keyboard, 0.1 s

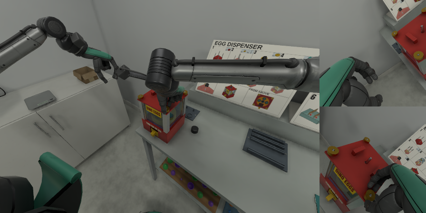R 9 284 326, -4 100 4, 32 -3 95, 25, tips 13 27 124, 23 67 125, 7 66 124, -10 42 59, -22 41 54. L -229 221 463, 1 100 0, -63 1 -78, 31, tips 15 -24 125, 24 -70 125, 6 -70 125, -10 -41 66, -22 -39 59. Base. Head 25 34. Camera 1308, -3 65 76, 100 5 0

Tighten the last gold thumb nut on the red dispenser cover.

R> d1 s1 q12 x3 thumb 1 0 -1 L> x1
